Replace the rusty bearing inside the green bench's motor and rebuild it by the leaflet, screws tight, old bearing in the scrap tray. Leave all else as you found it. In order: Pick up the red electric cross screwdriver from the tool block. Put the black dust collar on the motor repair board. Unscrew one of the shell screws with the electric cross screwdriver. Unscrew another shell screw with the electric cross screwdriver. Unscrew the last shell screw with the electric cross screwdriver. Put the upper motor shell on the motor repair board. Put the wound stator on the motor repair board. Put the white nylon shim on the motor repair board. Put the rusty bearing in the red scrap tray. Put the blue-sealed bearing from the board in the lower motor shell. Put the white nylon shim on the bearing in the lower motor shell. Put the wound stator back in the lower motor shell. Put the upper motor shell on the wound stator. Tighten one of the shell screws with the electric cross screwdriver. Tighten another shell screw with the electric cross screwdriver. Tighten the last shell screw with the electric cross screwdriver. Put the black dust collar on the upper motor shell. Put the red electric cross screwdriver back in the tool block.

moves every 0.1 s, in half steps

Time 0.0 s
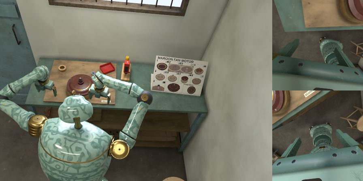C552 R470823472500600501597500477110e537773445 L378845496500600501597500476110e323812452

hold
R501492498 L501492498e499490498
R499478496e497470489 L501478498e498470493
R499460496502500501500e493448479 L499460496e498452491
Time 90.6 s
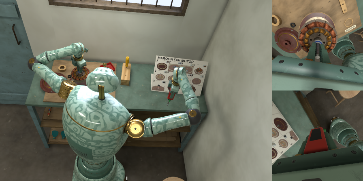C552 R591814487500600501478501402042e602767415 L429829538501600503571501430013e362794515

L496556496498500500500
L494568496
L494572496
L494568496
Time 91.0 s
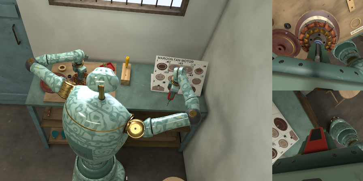C552 R590814487500600501478501402042e602767415 L428846538502600502571500430013e360793512

L496552494498500502500
L498534494
L500510496
hold
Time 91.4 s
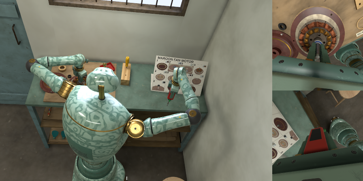C552 R590814487500600501478501402042e602767415 L428854538501600501571500430013e360795512

hold
hold
hold
hold
L498490498496500502500
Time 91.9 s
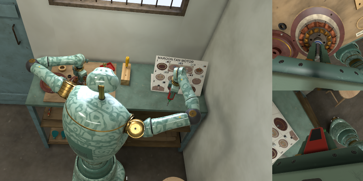C552 R590814487500600501478501402042e602767415 L428854538500600500571500430013e360795512

L498492498492500504500
L500498498496500504500
L502504498
L500506496500500500500
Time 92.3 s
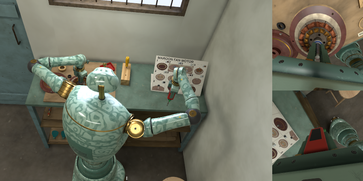C552 R591814487500600501478501402042e602767415 L428857538498600498571500430013e361798513

L498504496
L498506496
L500504498
L500498498
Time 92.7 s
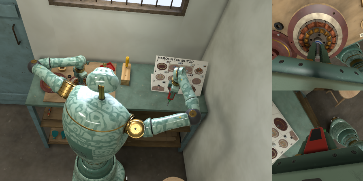C552 R591814487500600501478501402042e602767415 L428859538498600497571499430013e361799513

hold
hold
L500488500
hold
hold
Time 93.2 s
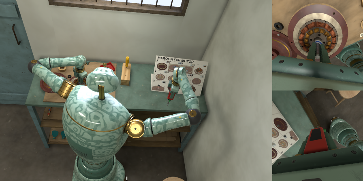C552 R591814487500600501478501402042e602767415 L428859538498600497571499430013e361799514

L500488498
L500486498500500500500
hold
hold
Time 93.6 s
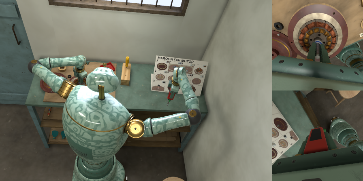C552 R590814487500600501478501402042e602767415 L428859538498600496571499430013e361799514

hold
L500488498502500500513
L500500498
L500500496500500500500
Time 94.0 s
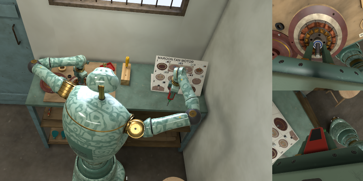C552 R591814487500600501478501402042e602767415 L428858538498600498571500430026e361799514

hold
hold
L498488498
L498470496
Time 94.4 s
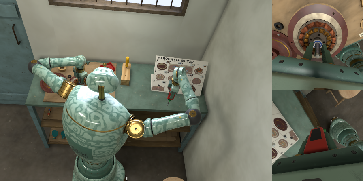C552 R591814487500600501478501402042e602767415 L428858538498600497571499430026e361799513

L498446496
L498426498500500500535
L510434504500504500500
L530460513500510500500
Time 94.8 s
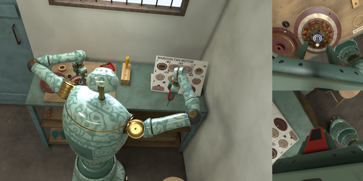C552 R591814487500600501478501402042e602767415 L429845538498600497570499429061e362797514

L553490524500516500500
L573514534500520500500
L583528537502522498500
L587532537502524498500
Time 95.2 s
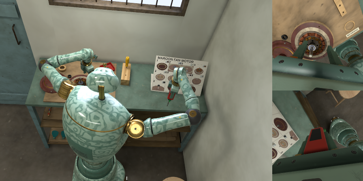C552 R591814487501600501478501402042e602767416 L443846544498600498560499420061e376809526

L587532537502524498500
L587532537502524498500
L585532537504522498500
L585532537504522498500
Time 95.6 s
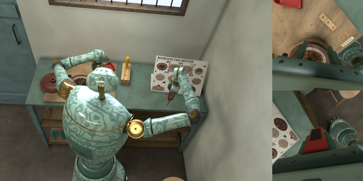C552 R591814487501600501478501402042e602767415 L462853552499600499545500411061e395819534

L587534537502524496500
L587534539502524496500
L575534534504520498500
L557532524504516498500
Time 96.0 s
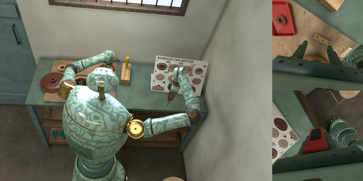C552 R591814487501600501478501402042e602767415 L480860559500600499530500405061e414827536

L532524513504512498500
L512512506
hold
hold
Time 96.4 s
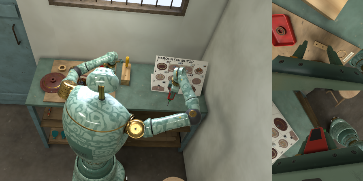C552 R591814487500600501478501402042e602767415 L485863561500600501525501403061e419830535

hold
hold
hold
L498498500
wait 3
L500500500 B499502504
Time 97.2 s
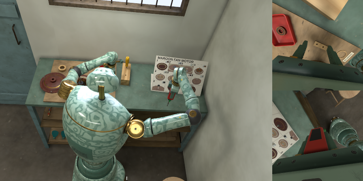C552 R591814487500600501478501402042e602767415 L484863561500600501525501403061e419830535

B498507515
B496513529
B494520542
B492526554
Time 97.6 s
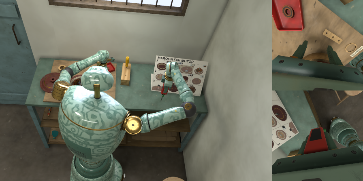C552 R577814500500600501488501401042e596767427 L464864564500600501534501406061e405830532

B490530563
B489532570
B488534574
L498498498 B488534574
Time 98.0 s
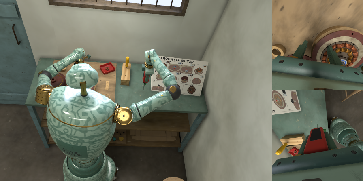C552 R543814524500600501508501400042e578767455 L419864562500600501553501415061e370830519

B488533571
B490531566
B491527557
B493521546
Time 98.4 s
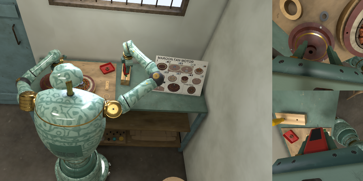C552 R509814538500600501527501404042e555767478 L380864553500600501568501427061e338830500

B495515533
B498509518
hold
hold
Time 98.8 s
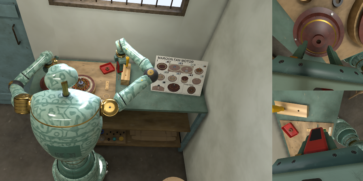C552 R500814540500600501531501405042e547767485 L371864550500600501571501430061e329830493

hold
hold
hold
hold
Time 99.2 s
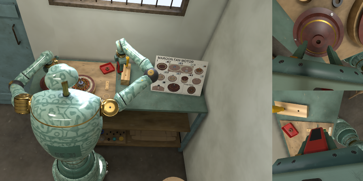C552 R501814540500600501531501405042e547767485 L371864550500600501571501430061e329830493

hold
L503524499
L505548498
L504548497
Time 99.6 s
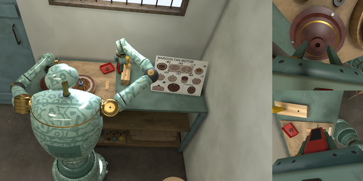C552 R501814540500600501531501405042e547767485 L372870550500600501571501430061e331833492

L501532498
L501516498
L498504499
hold
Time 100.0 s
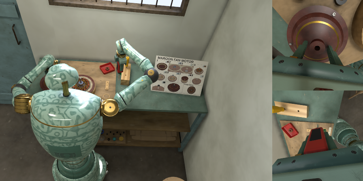C552 R501814540500600501531501405042e547767485 L372873550500600501571501430061e332836491

hold
L501498498500500500460
L501500498500500500460
L500500500500500500460
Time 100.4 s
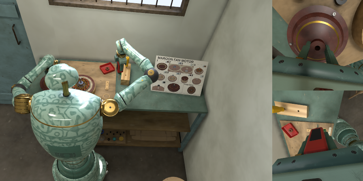C552 R501814540500600501531501405042e547767485 L372873550500600501571501430044e332836491

L500500500500500500490
L500500500500500500490
L500500500500500500490
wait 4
L500480500
L500456500
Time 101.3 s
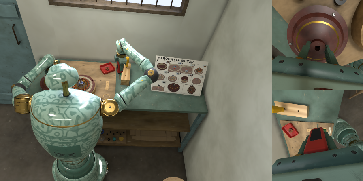C552 R501814540500600501531501405042e547767485 L372871550500600501571501430044e332835491

L500424500
L502400497
L509390496
L524394495
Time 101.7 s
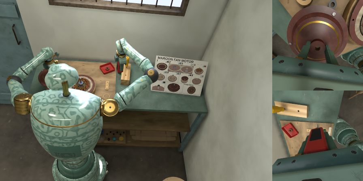C552 R501814540500600501531501405042e547767485 L373852549500600501571501430044e327822496

L546406491e499410534
L567418487e515418536
L582436484
L593452481
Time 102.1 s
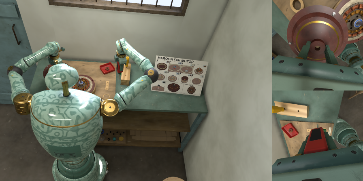C552 R501814540500600501531501405042e547767485 L388837546499600501571501430044e330806504

L598466479
L600476480
L602482481e573486529
L602484481
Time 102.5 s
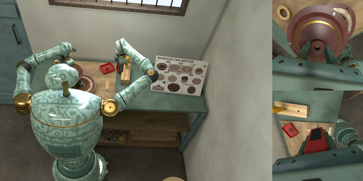C552 R501814540500600501531501405042e547767485 L410833542499600501571501430044e344799511

L601486478
L596492480
L572510485
L544530490e537532503
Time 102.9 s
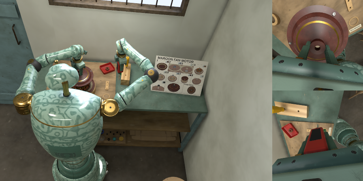C552 R501814540500600501531501405042e547767485 L427835538499600501571502430044e360797514

L519544495
L505544498
L499528497
hold
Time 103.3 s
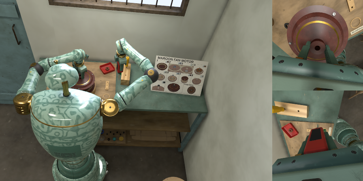C552 R501814540500600501531501405042e547767485 L429843538500600501571501430044e362805513

hold
L498494499
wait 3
L498494499
hold
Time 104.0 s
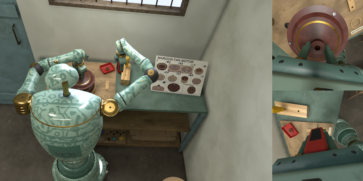C552 R501814540500600501531501405042e547767485 L429842538500600501571501430044e362805513

hold
hold
L499498497
L498502495
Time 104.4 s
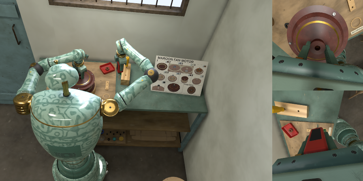C552 R501814540500600501531501405042e547767485 L428843538500600501571501430044e362805513

L498512495
L499522497
L499530497
L498530499
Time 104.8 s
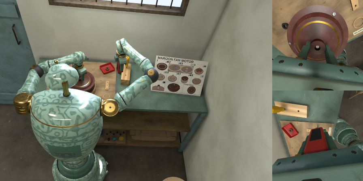C552 R501814540500600501531501405042e547767485 L428849538500600501571501430044e362809513

L498530499
L499530497e503532490
L499530497
L499528497
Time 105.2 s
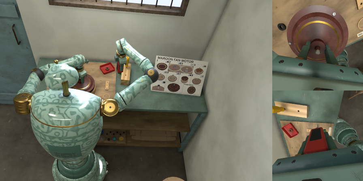C552 R501814540500600501531501405042e547767485 L428856538500600501571501430044e362816511

L499522497
L501516498
hold
hold
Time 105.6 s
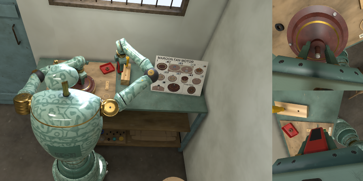C552 R501814540500600501531501405042e547767485 L428859538500600501571501430044e362818510

hold
L500496500
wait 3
L501496498500500500500
hold
hold
L498496499
L498496499500500500513
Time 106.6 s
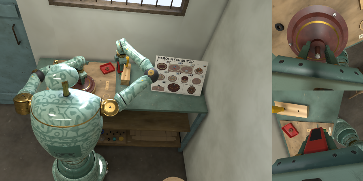C552 R501814540500600501531501405042e547767485 L428859538500600501572501430044e362818510

R477496501 L498498499
R443494507500498500500
R412492515500496500500 L499488497500502500500
R394492519500496500500 L497468498500502500528
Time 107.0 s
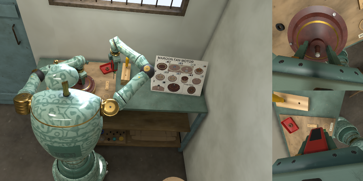C552 R488813543500600501533501405042e541765491 L428857538500600501571501430072e362817510

R389492519502496501500 L500452500506506490500
R387490518502496501500 L506444501517512473500
R387490518 L510438503526516462500e458534481
R387490518502496501500 L510436506529518461500e462544477
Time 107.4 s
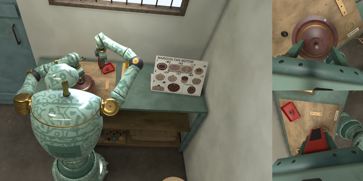C552 R464812548501600501535501406042e523763503 L430844539521597513564497423085e356818509

R400498515 L510436506529518461500
R420506513 L512436507528518458500
R449506509499498502500 L512434507528518458500
R477502504 L512434507529518459500
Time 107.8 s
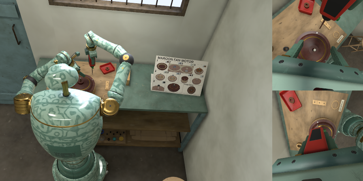C552 R449813551500600500537500407042e509763509 L432831540551582526552495415085e350827504

L514432508529518459500e502552471
L517432511528518458500e514552471
R503496499 L517442519526516462500e523550471
L516458525525514463500
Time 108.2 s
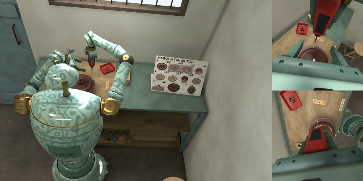C552 R449813551500600501537501407042e508763509 L435818543575558532539499408085e351837498

L513476518517510473500
L506490510
hold
L501500498501500498500
